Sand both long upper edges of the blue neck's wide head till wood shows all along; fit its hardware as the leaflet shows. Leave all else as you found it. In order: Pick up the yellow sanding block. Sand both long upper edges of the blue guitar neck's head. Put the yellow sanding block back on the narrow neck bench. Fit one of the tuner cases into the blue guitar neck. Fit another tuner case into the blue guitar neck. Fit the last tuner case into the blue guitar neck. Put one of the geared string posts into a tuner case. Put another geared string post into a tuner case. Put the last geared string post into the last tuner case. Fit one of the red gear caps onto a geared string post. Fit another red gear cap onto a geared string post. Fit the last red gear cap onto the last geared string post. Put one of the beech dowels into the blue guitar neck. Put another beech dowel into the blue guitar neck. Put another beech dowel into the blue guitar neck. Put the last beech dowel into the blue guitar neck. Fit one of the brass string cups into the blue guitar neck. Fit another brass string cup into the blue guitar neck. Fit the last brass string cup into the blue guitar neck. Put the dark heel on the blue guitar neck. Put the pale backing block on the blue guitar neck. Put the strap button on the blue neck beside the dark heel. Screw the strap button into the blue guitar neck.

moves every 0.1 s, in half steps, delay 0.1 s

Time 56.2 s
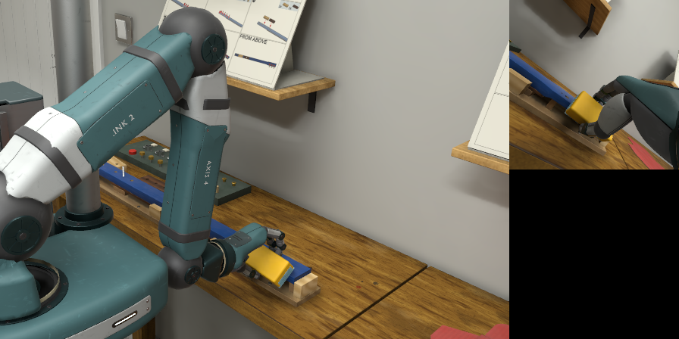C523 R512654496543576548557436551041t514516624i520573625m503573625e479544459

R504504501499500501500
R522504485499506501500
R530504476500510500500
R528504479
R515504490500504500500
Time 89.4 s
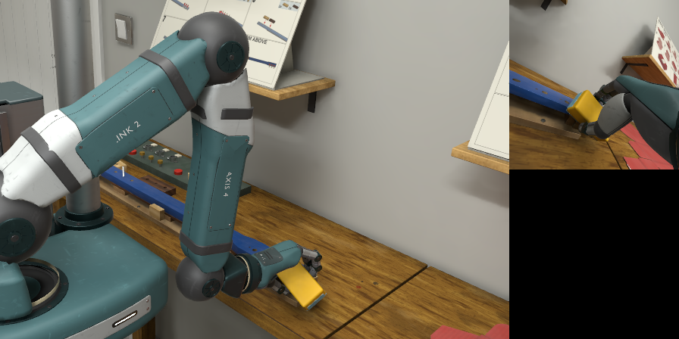C523 R527654482546577545572438532041t514517624i521573625m504574625e488544449

R492504514
R503506503500500500500
R515506492500504500500
R519504488500506500500
Rt503535490i499479494m501488497
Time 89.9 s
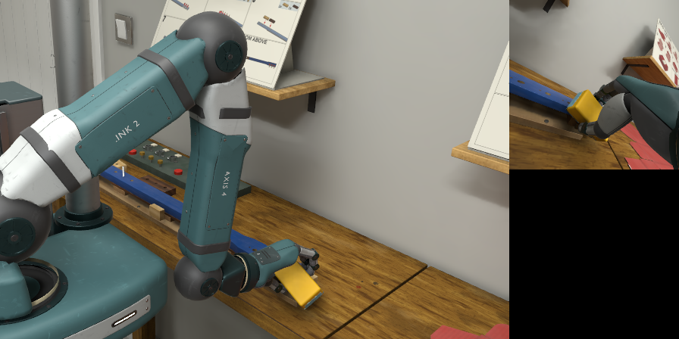C523 R528654482546577545572438531041t516516624i521573625m504573625e488544448

R502504504500500500500
R491502513500496500500
R486504517500494500500
hold
R503506503499500501500
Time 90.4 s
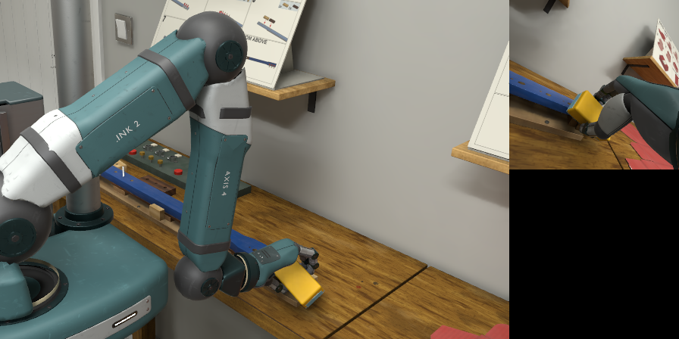C523 R526654483545576546571438532042t513517624i520574625m504574625e487544449

R514506494499504501500
R518504490500504500500
R514504491
R503504503
R492502512499496499500
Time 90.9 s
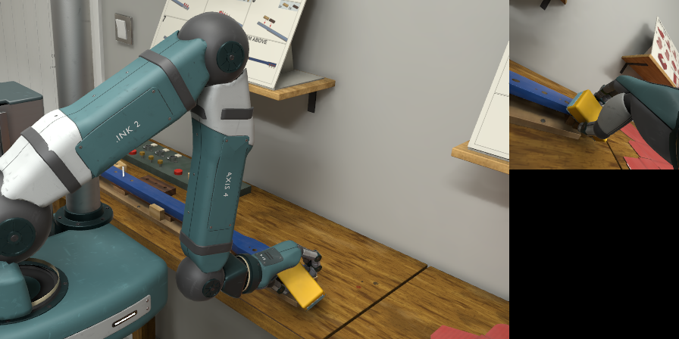C523 R528654482546577545572438531041t515517624i520573625m504574625e488544448

R486504517499494499500
hold
R503506503499500501500
R514506494499504501500
R519504488500506500500
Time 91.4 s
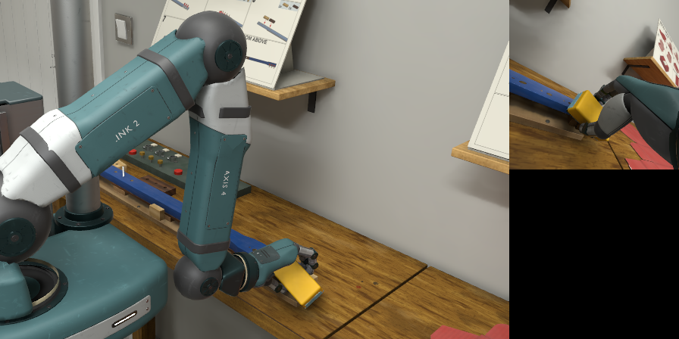C523 R527654482546577545572439532041t517516624i521573625m504573625e488543449

hold
R502504504500500500500
R489502514500496500500
R485504519500494500500
hold
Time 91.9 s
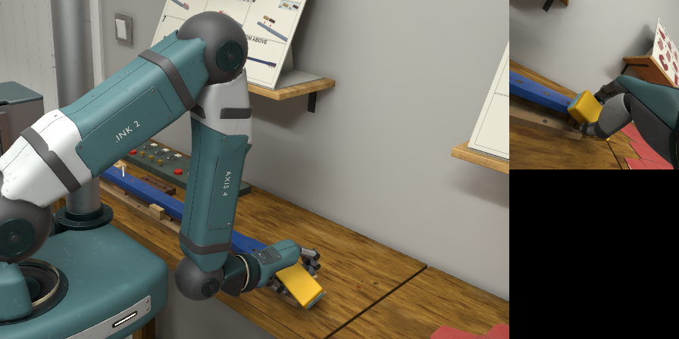C523 R526654483545577546571438533041t513517624i520573625m504574625e488544449

R503506503500500500500
R514506494500504500500
R519504488500506500500
hold
R503504503500500500500
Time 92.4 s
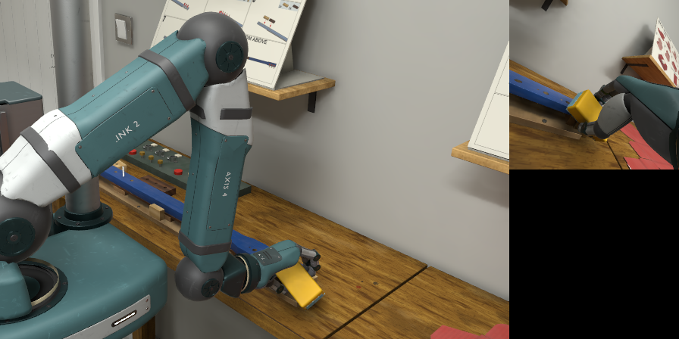C523 R528654482546577545572438531041t517516624i521573625m504573625e488544448

R491502513500496500500
R486504517500494500500
R489506517
R493506513
R497506509499498501500
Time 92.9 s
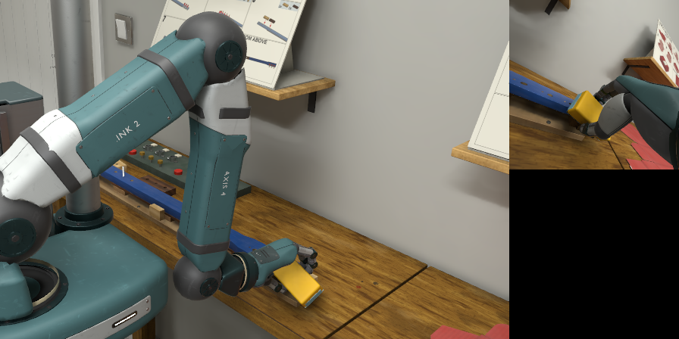C523 R526654483545576546571438533041t513517624i520573625m504574625e487544450

R500506508
hold
hold
R504506504500500500500t508535490m500486496
R511506497500502500500
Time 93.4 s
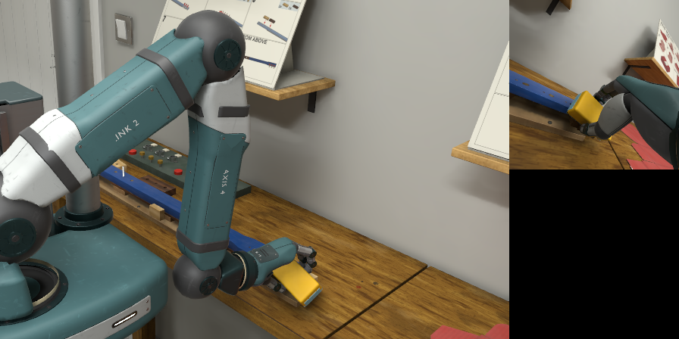C523 R526654483545577546571438533041t514517624i520573625m504574625e487543450

R515506492500504500500
R519504488500506500500
R515504492t501536490m501489496
R503504503500500500500
R490502513500496500500
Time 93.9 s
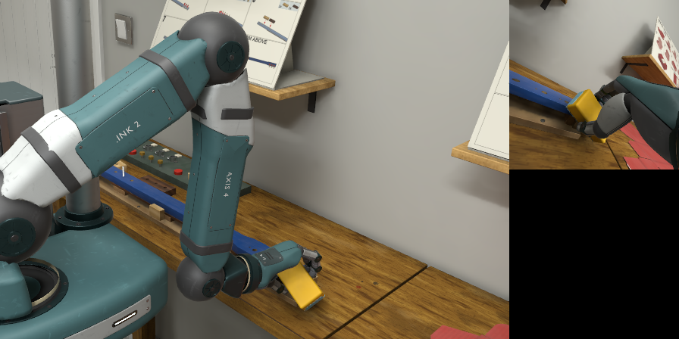C523 R528654482546577545572438532041t517516624i520574625m504573625e488544448

R486504517500494500500t500536490
hold
R503504503500500500500
R512506493499504501500
R518504487500506500500
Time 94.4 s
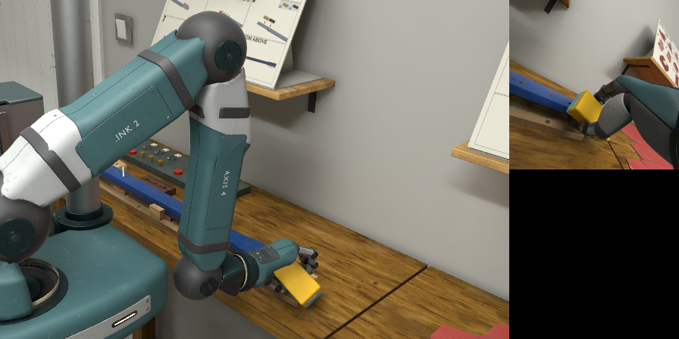C523 R527654482545577545572439532042t515516624i521573625m505574625e488544449

R514504491500504500500
R502504504500500500500
R489502514499496499500
R485502519499494499500
hold
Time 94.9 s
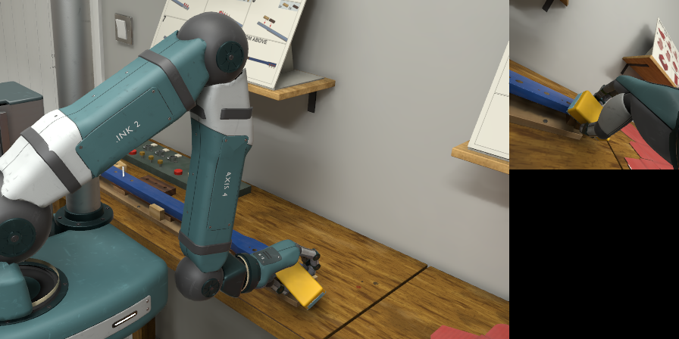C523 R526654483545577546571438533042t512517624i520573625m504575625e488544449

R503504503500500500500t507535490m500486496
R514506494500504500500
R519504488500506500500
hold
R503502503500500500500
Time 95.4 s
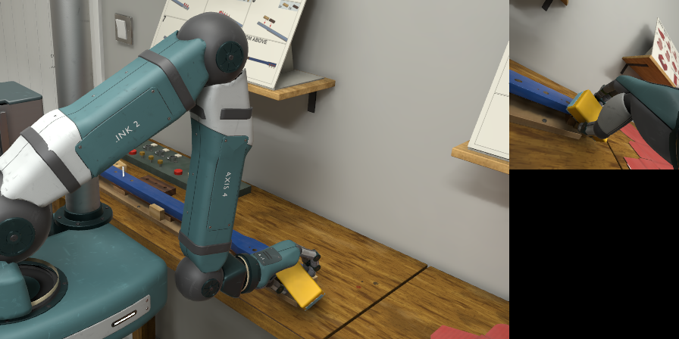C523 R528654482546577545572438531041t517516624i520573625m504573625e488544448

R491502513500496500500
R485504519500494500500
hold
R503504503499500501500
R514504494499504501500
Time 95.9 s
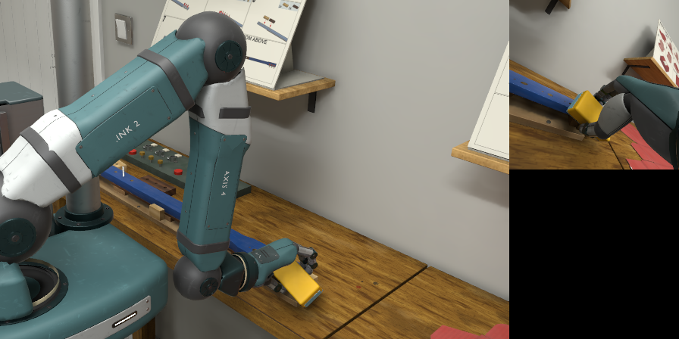C523 R527654483545577545572439533041t515516624i520573625m504573625e487544449

R518504490500506500500
R514504491
R503504503500500500500
R491502513500496500500
R485502519500494500500
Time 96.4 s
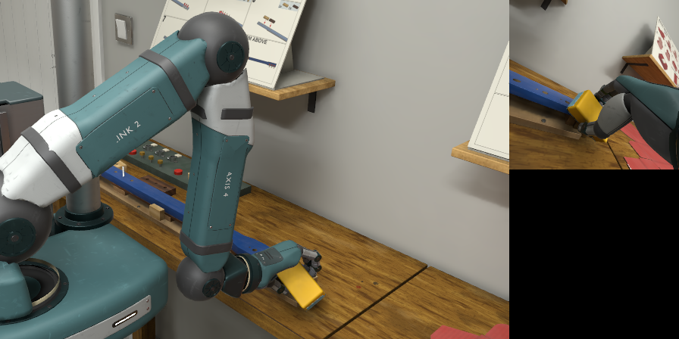C523 R527654483545577545572438532041t515516624i520573625m504573625e488544449

R491504513
R503506503500500500500
R515506492500504500500
R519504488500506500500
hold
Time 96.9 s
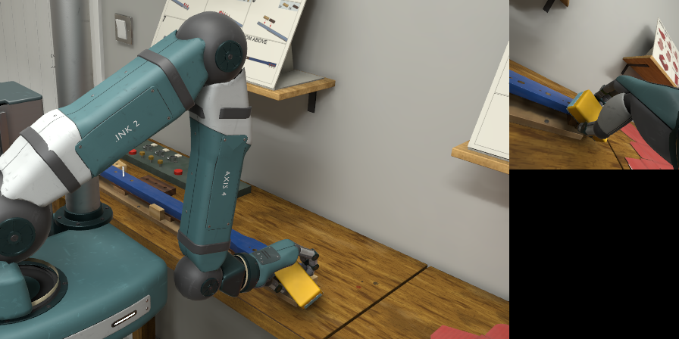C523 R528654482546577545572438531041t517516624i520573625m504573625e488544448

R502502504500500500500
R491502513499496499500t501536489i500480495m500488496
R486504517499494499500
hold
R503506503500500500500
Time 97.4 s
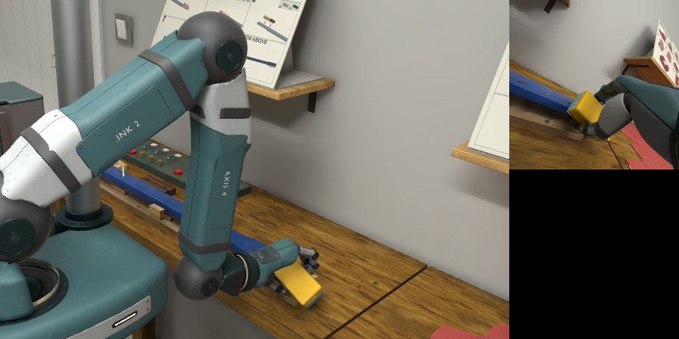C523 R526654483546576546571438533041t512517624i520574625m504574625e487544449

R514506494500504500500
R519504488499506501500
hold
R502502504500500500500
R489504514500496500500
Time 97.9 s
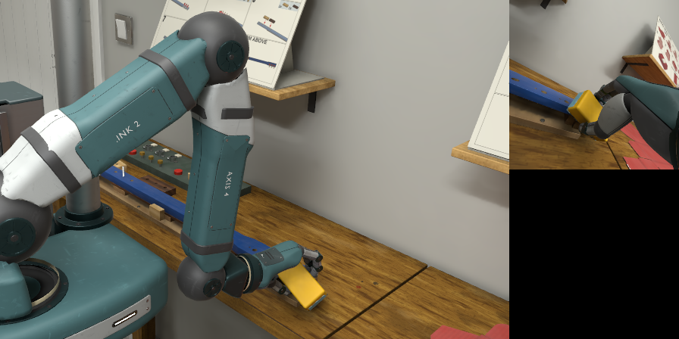C523 R528654482546577545572439532042t514517624i520574625m504574625e488544448

R485504519500494500500
hold
R503506503500500500500t508535490
R514506494500504500500
R519504488500506500500
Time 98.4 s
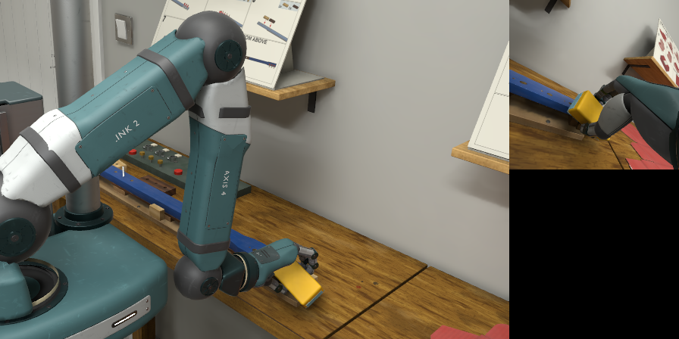C523 R527654482546577545572438532041t516517624i521574625m504573625e488544449

hold
R503504503500500500500
R491502513500496500500
R486504517500494500500
hold
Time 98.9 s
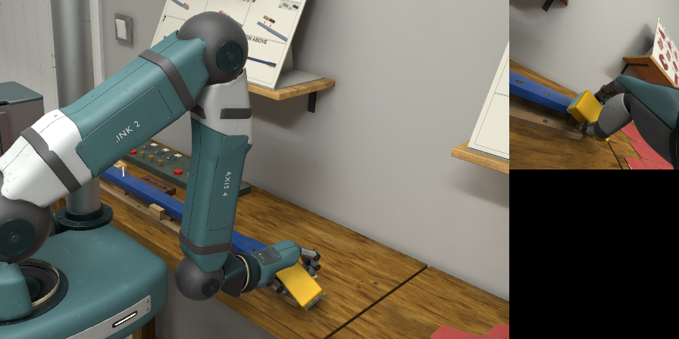C523 R527654483545577546572438532041t514517624i520574625m503574625e488544449

R503506503500500500500
R514506494500504500500
R519504488500504500500
Rt502535490
R502502504
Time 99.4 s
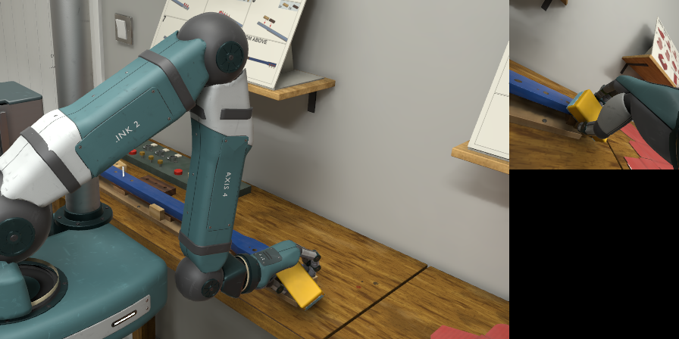C523 R528654482546577545572438531041t517516624i521574625m504573625e488544448

R491502513500496500500
R488504519499494499500
hold
R503504503499500501500
R512506493500504503500
